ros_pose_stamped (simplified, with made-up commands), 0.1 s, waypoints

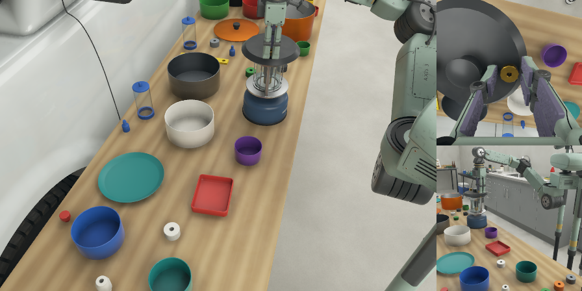R 707 -108 282, 0 0 -100, -67 75 0, 34. Base. Camera 108 636 847, 52 -47 -71, -68 -74 -1
pose: {position: {x: 0.7074, y: -0.1077, z: 0.2824}, orientation: {x: -0.357, y: 0.934, z: 0.000, w: 0.000}}
gripper: {position: 0.0338}
base: {forward: 0.0000, left: 0.0000, turn_left: 0.000}

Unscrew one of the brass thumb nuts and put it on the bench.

pose: {position: {x: 0.7071, y: -0.1070, z: 0.2823}, orientation: {x: -0.658, y: 0.753, z: 0.000, w: 0.000}}
gripper: {position: 0.0164}
base: {forward: 0.0001, left: 0.0004, turn_left: 0.000}
